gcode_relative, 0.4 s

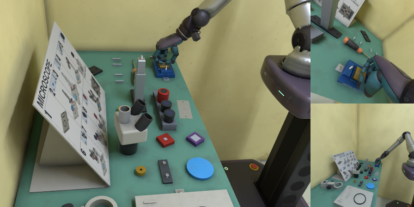R 456 -282 28, 3 0 -100, 100 -7 3, 3, tips 18 34 106, 19 58 108, 7 45 63, -10 43 56, -22 42 50. Base. Camera 727 803 637, -19 -79 -59, -98 16 10

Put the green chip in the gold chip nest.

G91 G1 X0.2 Y0.4 Z-1.0 A0.0 B0.0 C0.0 S10.6
M100 (thumb) 0.3 -10.8 3.3
M100 (index) -0.3 10.1 1.7
